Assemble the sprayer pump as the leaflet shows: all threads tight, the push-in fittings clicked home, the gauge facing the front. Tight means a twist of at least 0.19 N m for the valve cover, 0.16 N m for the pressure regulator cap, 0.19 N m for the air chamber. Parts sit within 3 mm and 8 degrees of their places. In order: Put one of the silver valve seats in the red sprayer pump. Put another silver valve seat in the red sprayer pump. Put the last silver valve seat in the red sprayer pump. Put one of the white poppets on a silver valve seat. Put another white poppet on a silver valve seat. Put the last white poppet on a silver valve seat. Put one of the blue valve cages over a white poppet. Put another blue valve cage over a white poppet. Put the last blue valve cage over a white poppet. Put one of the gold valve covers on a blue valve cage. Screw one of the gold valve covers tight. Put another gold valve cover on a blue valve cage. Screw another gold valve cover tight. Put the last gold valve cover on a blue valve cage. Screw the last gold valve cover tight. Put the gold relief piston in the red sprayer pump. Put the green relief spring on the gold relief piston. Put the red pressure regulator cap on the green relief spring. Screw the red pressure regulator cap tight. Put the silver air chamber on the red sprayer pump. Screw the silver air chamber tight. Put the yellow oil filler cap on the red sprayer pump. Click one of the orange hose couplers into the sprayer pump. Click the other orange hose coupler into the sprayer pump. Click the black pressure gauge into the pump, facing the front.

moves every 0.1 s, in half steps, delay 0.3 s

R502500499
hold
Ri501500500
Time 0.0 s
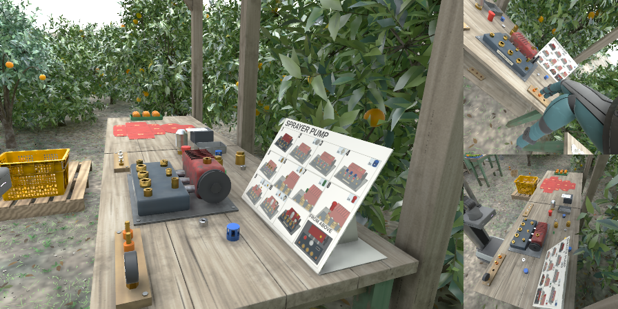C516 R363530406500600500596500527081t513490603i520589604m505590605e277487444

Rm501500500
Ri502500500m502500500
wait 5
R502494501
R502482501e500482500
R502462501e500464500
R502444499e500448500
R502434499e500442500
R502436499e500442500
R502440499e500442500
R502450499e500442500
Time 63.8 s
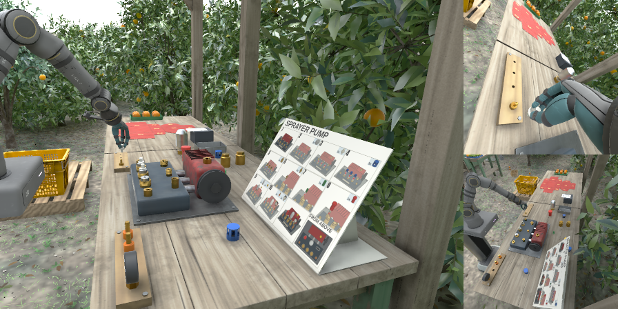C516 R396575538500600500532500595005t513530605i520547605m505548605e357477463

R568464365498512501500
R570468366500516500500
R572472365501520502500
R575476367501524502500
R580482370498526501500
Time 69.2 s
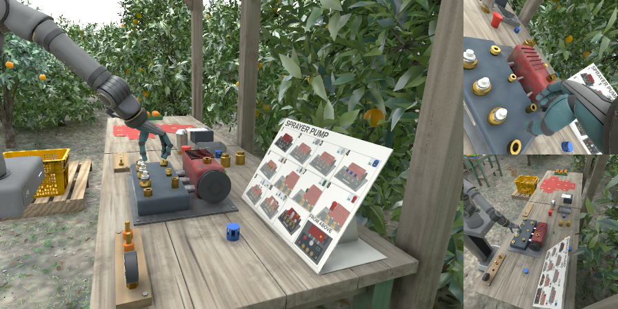C516 R449563464500600500584500554047t512509605i520569606m506569605e365473445

R615524422500546500500
R613536421500542500500
R608550418500536500500
R603562415499530498500
R597572415499526498500e587600486
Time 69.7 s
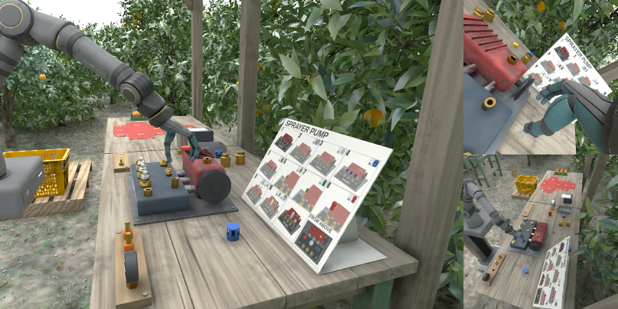C516 R471563450499600500597501523048t512509605i520569606m506569605e379483450

R590580414501522498500e582606473
R585586416501516498500
R579588418
R568584425
R555574437
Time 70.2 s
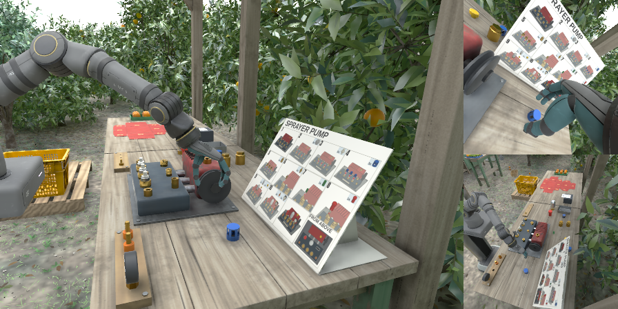C516 R491576434499600499600501503048t512509605i520569606m506569605e396503447

R536552459
R518530476
hold
hold
hold
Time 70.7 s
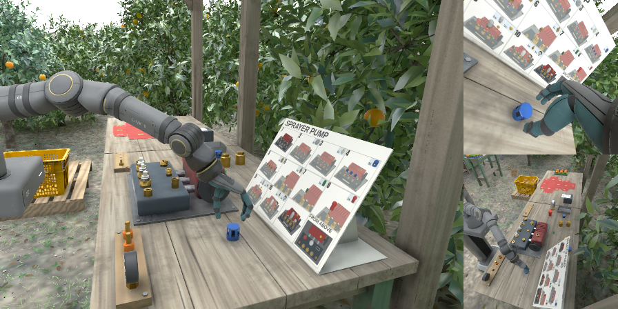C516 R503590421500600500600500501048t512509605i520569606m506569605e404522437

hold
R501518510
R501534518
R502542522
R501536518
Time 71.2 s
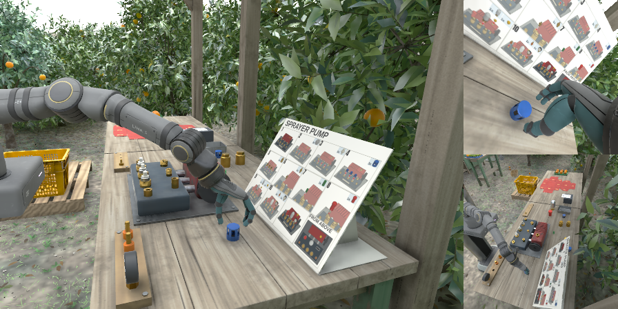C516 R503592421500600500600500501048t512509605i520569606m506569605e404523436

R499524513
hold
hold
hold
hold
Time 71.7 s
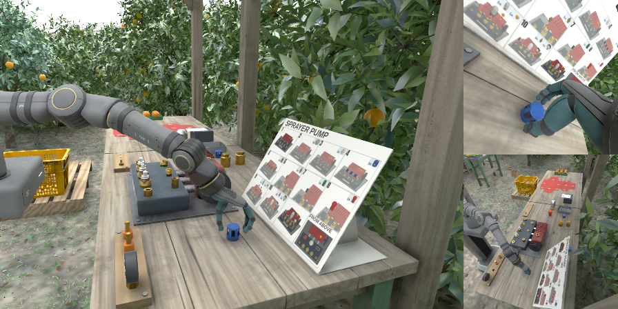C516 R504598424500600500600500501048t512509605i520569606m506569605e405527437

Rt500504500i500497500m500497500
Rt500506500i500495500m500495500
Rt500506500m500495500
Rt500505500i500494500m500495500
Rt500504500i500493500m500495500
Rt500504500i500493500m500495500
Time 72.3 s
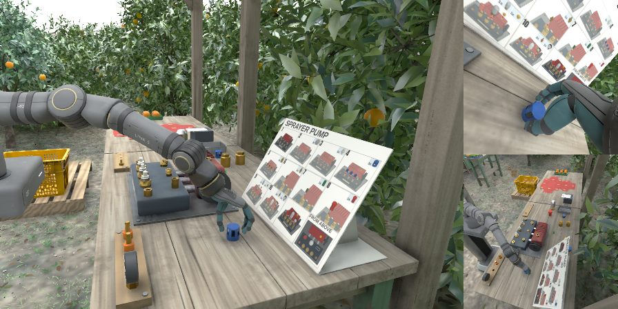C516 R504598424500600500600500501039t513513605i520565606m506565605e405527437

Rt500504500i500493500m500494500
Rt500504500i500493500m500494500
Rt500499500i499498499m500494500
Rt500505499i499496499m500499499
Rt501511498i499495498m500498498
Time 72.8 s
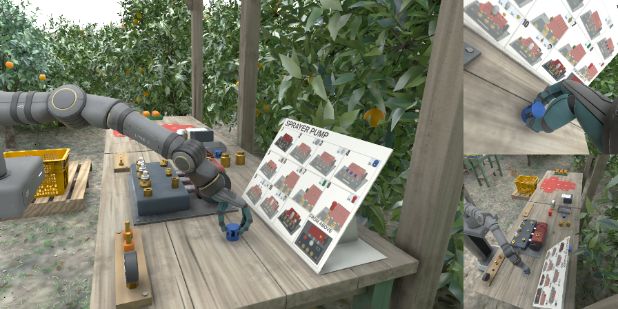C516 R504598424500600500600500501028t513517605i521557606m506558606e405527437

Rt502517496i499493498m499496497
R500496500
R493474504i499492498m499494498
R482448511i499491498
R460426528500494500500t501514497
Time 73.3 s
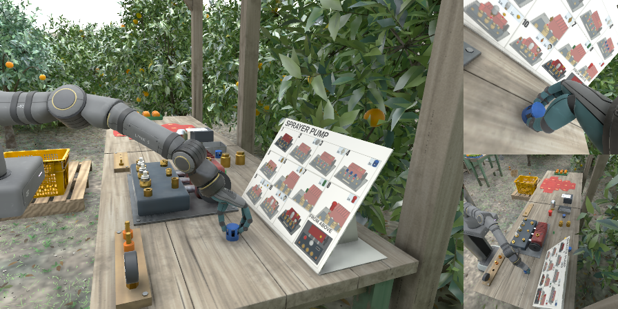C516 R504598424500600500600500501026t513518604i520556606m505558605e405527437

R438418546500486500500
R420418562501478502500e447370540
R410422573501472502500
R404428579501468502500
R402434581501464502500
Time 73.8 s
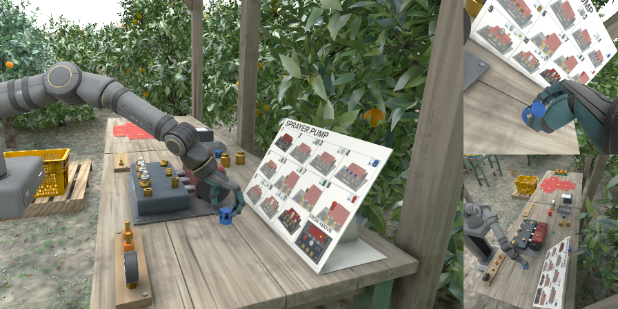C516 R496585430501600500600499506026t512518604i521556606m505558605e399508443

R401442586501462502500
R401448590501460502500
R401454592501460502500
R402460594501458502500
R403466598501456502500
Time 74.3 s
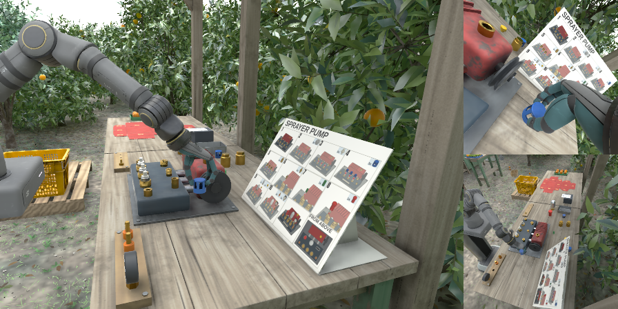C516 R477573446500600500596499530026t512518604i521556606m505558605e385488446

R403472600501456502500
R404480602500456500500
R406486601500456500500
R406490603500454500500e455478509
R407494605501456502500e461482511
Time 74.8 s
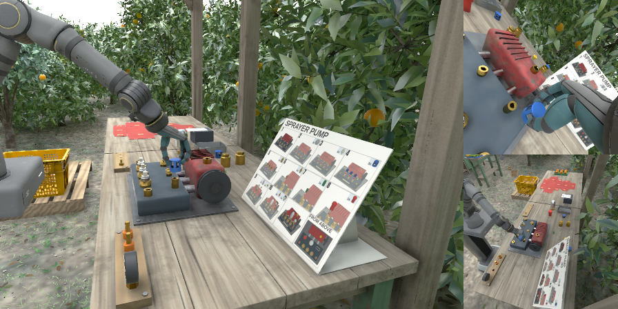C516 R457566466500600500583500556026t512518604i521556606m505558605e371477445

R407500607501456502500
R409504606501458502500
R411508606501462502500
R415510603500466500500
R422516592500476500500
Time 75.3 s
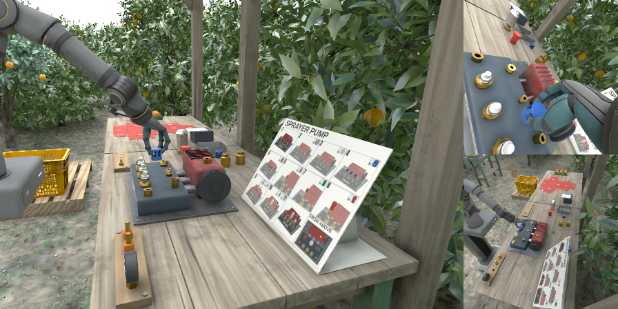C516 R439565487500600500562500578026t512518604i521556606m505558605e364473446

R435518578
R456514552
hold
R493502510
hold
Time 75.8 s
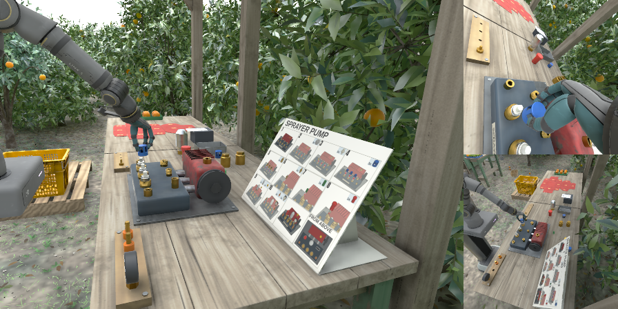C516 R424568505500600500549500587026t512518604i521556606m505558605e361473449

hold
hold
R502504499502500506500
R502510501503500510500
R502514501503500510500
R502516499
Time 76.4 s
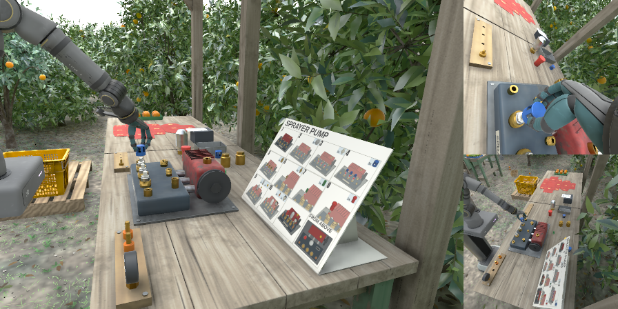C516 R423569506500600500549500587026t512518604i521556606m505558605e361473450

R500520500
R499524498
R499530498
R501530498
R502530499
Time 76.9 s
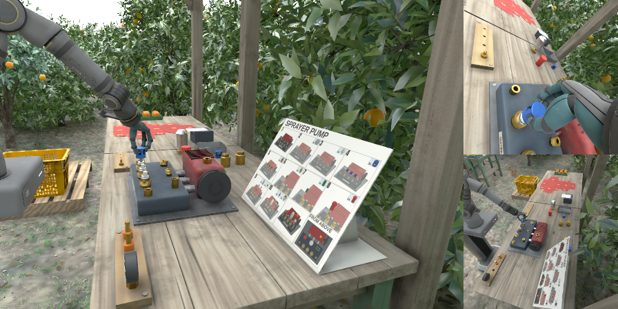C516 R423572507495600501549501587026t512518604i521556606m505558605e364474451

R501528498
R502520499
hold
hold
Ri498491497m501495499
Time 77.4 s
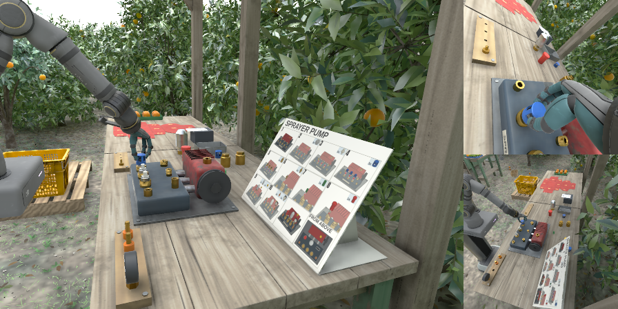C516 R423578507495600501549501587026t512518604i521556606m505558605e368476452

hold
hold
R499500498t501507499i499495499m500497500
R499498498t500501500i501500500m499500500
Rt500499500i500501500m499501500
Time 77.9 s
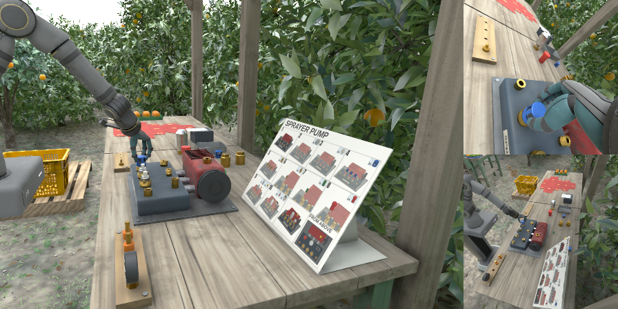C516 R423578507496600501549501587028t512517605i521556606m505558605e368477452

Rt500499500i500502500m499502500
Rt500498500i500502500m500502500
R502494499t500498500i500503500m500503500
R505474503503504503500t501492500i500511500m500508500
R508454508508508506500i500512500m500509500
R520442528513516511500t501495500
R531446552519522515500i500504500
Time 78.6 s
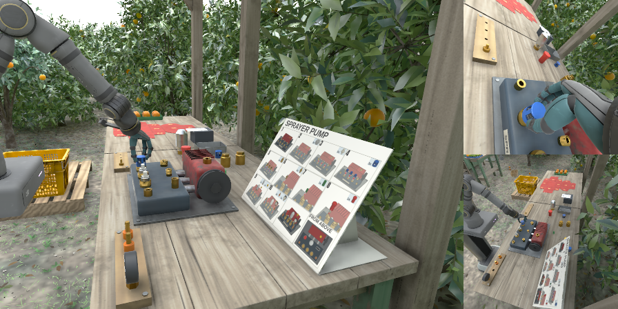C516 R423577507495600502549501587035t512514605i521561606m505562605e367476452

R546464568524526518500
R550486573526526518500
R538498554520520513500
hold
R509500510
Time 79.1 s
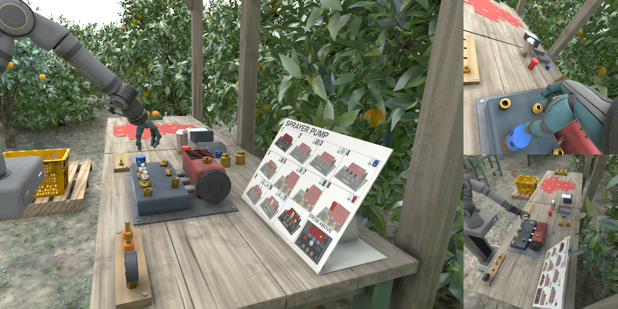C516 R429569517487598515561496579048t513509605i521570606m505569605e368478454

hold
R502500499502500499500
hold
hold
hold
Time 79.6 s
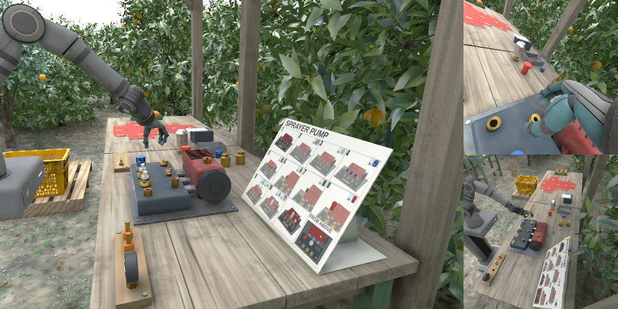C516 R431569521484597521565494575048t513509605i521570606m505569605e371479455

hold
B506504500
B516510500
B528518500
B538524500
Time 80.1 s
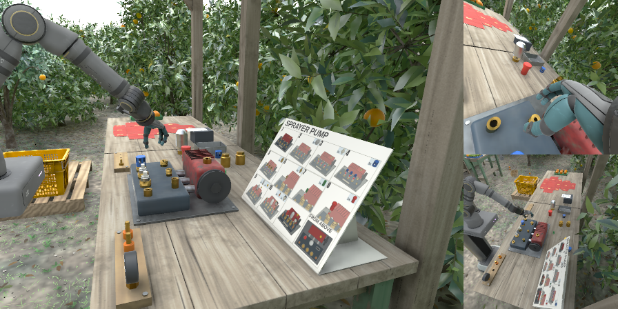C516 R432569521485596522565493576048t513509605i521570606m505569605e372479456

B545529500
B550532500
B552533500
B552533500
B549531500
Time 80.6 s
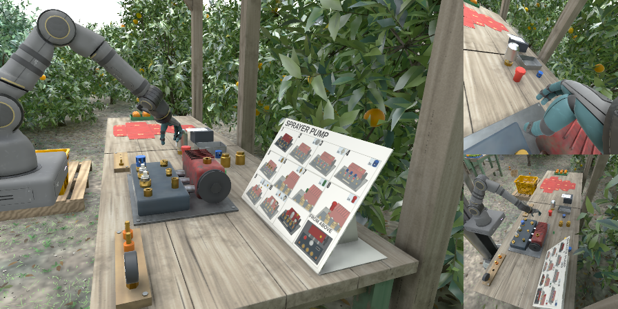C516 R447569541485596521565494576048t513509605i521570606m505569605e386479476

B543527500
B535522501
B525516500
B513509500
hold
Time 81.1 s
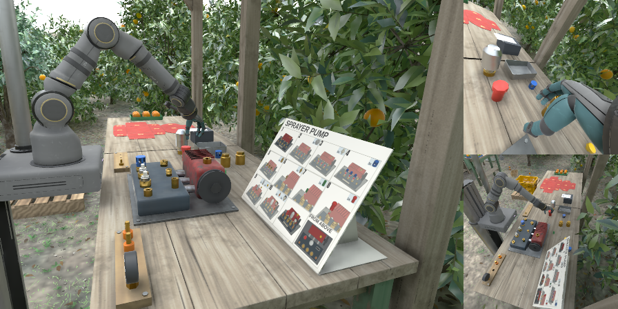C516 R465569565484596521565494576048t513509605i521570606m505569605e404479499

hold
hold
hold
hold
hold
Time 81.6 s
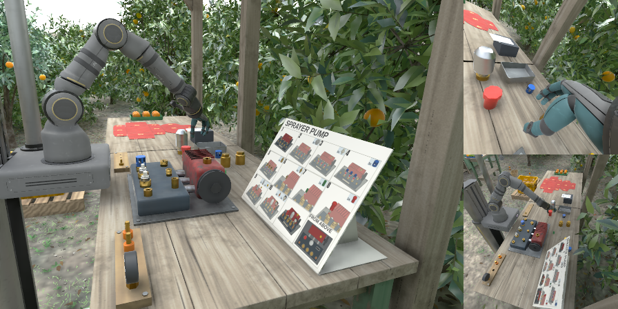C516 R467569568485596521565494576048t513509605i521570606m505569605e406479502

R516516514507504504500
R532534533515508508500
R552550552524514512500
R563554563533518514500
R569556570537520514500
R572554571542522515500
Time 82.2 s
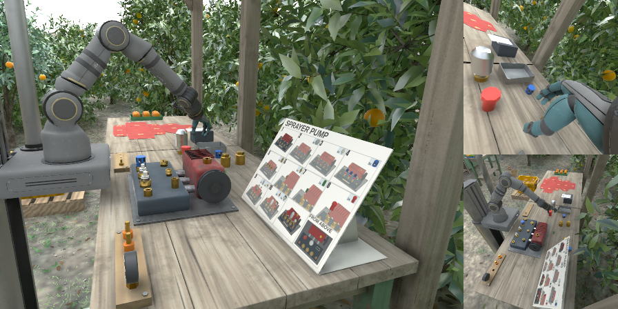C516 R469572571483595526567492574048t513509605i521570606m505569605e412484504

R572554573543522513500
R572554573543522511500
R569550570538520508500
R563544561533518505500
R543530542522512504500
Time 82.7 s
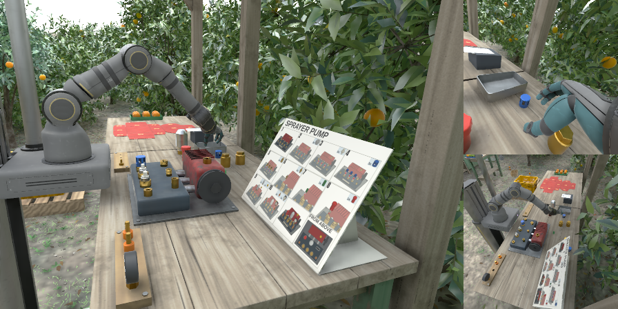C516 R482583586478583551577482561048t513509605i521570606m505569605e427503507

hold
R510504507506504500500
hold
hold
hold
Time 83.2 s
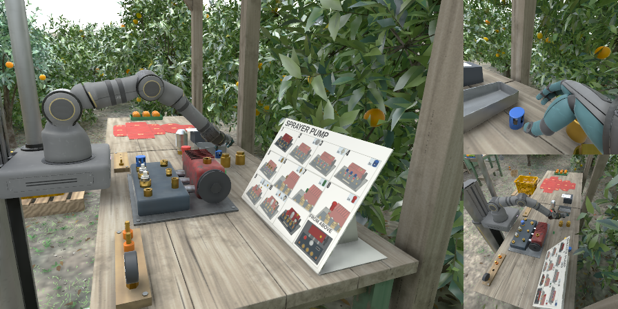C516 R492589596481572566583476550048t513509605i521570606m505569605e432518510

R491526525
R479550552
R474562561
R473554553
R481534535
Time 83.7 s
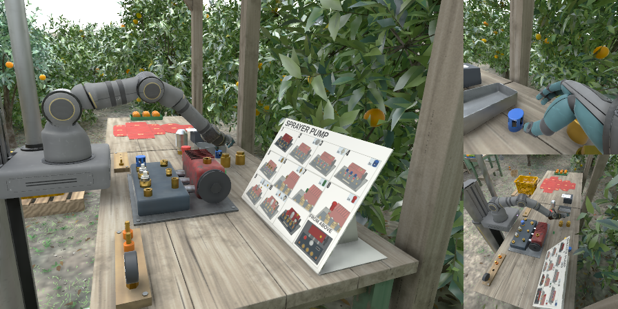C516 R492591598481572567583476549048t513509605i521570606m505569605e432522512

hold
hold
hold
hold
hold
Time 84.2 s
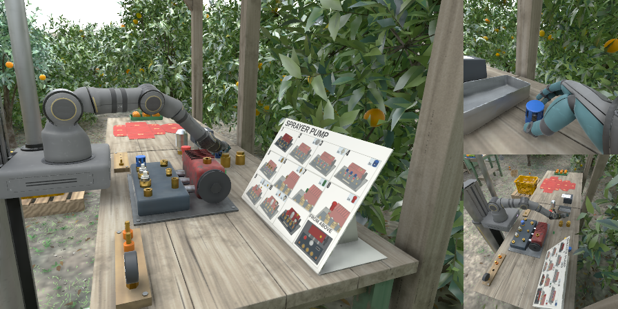C516 R487600607481572567583476549048t513509605i521570606m505569605e430529516

hold
hold
R501498496
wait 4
Rt500506500i499496500m500495500
hold
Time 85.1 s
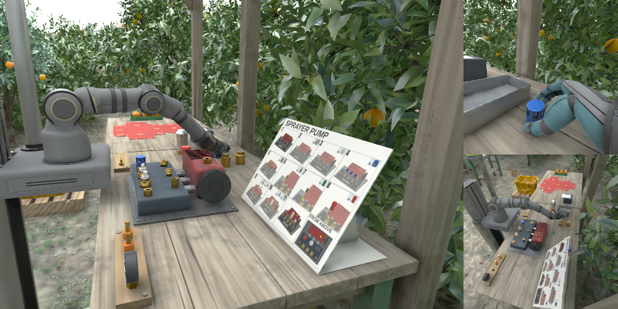C516 R487600607481572567583476549048t513509605i521570606m505569605e430529516

Rm500495500
Rt500505500i500494500m500495500
Rt500504500i500494500m500495500
Rt500504500i500494500m500495500
Rt500504500i500493500m500495500
Rt500499500i500497500m500495500
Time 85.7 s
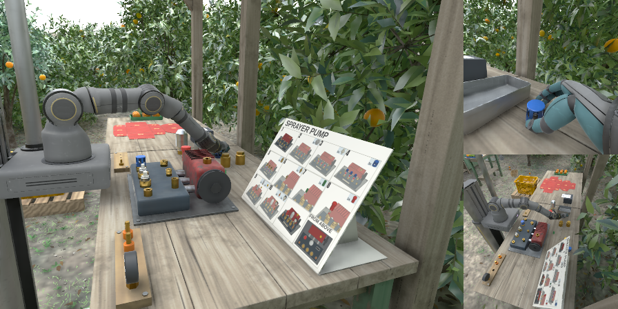C516 R487600607481572567583476549034t513516605i520563606m505562605e430529516

Rt500499500i500498499m500495500
Rt500504499i500496499m500499499
Rt500512498i500494499m500498499
Rt501516497i499492499m500497498
R496484495
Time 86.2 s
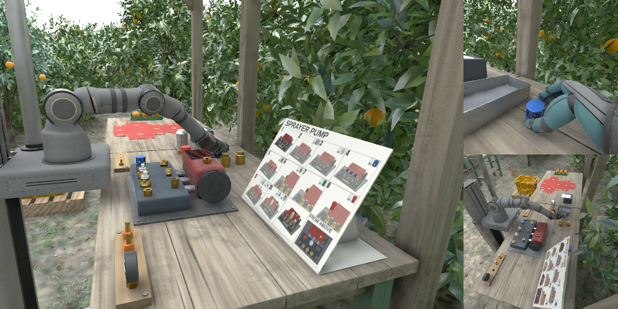C516 R487600607481572567583476549030t513515605i520559606m505557606e430529516

R492458488i499492498m500495498
R479434470
R460418447500496500500e490382465
R443416422500494500500
R434418404498490501500t502515497i499492498
